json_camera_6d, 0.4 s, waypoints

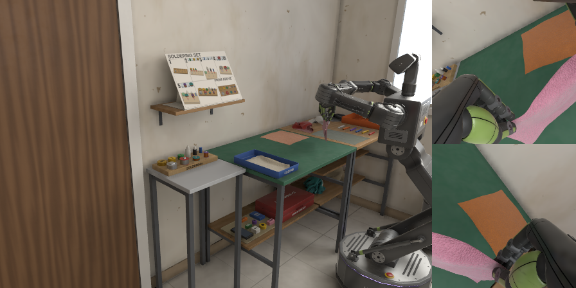R 712 -188 2265, 0 95 31, -92 -11 37, 0, tips 15 34 124, 21 47 125, 4 48 125, -12 47 121, -28 49 109. L 673 -152 2079, -1 95 31, 91 14 -40, 0, tips 16 -36 126, 21 -50 125, 4 -49 127, -13 -47 122, -28 -49 109. Base. Camera 711, 0 -95 -31
{"right": {"position": [0.712, -0.188, 2.265], "rotation": [-0.383, 0.285, -0.879, -0.924, -0.114, 0.366], "gripper": 0.000, "thumb": [0.015, 0.034, 0.124], "index": [0.021, 0.047, 0.125], "middle": [0.004, 0.048, 0.125], "ring": [-0.012, 0.047, 0.121], "little": [-0.028, 0.049, 0.109]}, "left": {"position": [0.673, -0.152, 2.079], "rotation": [0.421, -0.279, 0.863, 0.907, 0.144, -0.396], "gripper": 0.000, "thumb": [0.016, -0.036, 0.126], "index": [0.021, -0.050, 0.125], "middle": [0.004, -0.049, 0.127], "ring": [-0.013, -0.047, 0.122], "little": [-0.028, -0.049, 0.109]}, "base": [0.000, 0.000, 0.000]}

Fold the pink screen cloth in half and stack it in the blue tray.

{"right": {"position": [0.713, -0.189, 2.264], "rotation": [-0.393, 0.285, -0.874, -0.920, -0.119, 0.374], "gripper": 0.000, "thumb": [0.017, 0.050, 0.119], "index": [0.020, 0.038, 0.120], "middle": [0.004, 0.044, 0.123], "ring": [-0.012, 0.047, 0.121], "little": [-0.028, 0.049, 0.109]}, "left": {"position": [0.673, -0.152, 2.078], "rotation": [0.428, -0.279, 0.859, 0.903, 0.147, -0.403], "gripper": 0.000, "thumb": [0.017, -0.059, 0.117], "index": [0.020, -0.041, 0.122], "middle": [0.005, -0.042, 0.123], "ring": [-0.013, -0.047, 0.122], "little": [-0.027, -0.050, 0.109]}, "base": [0.040, 0.044, 0.214]}
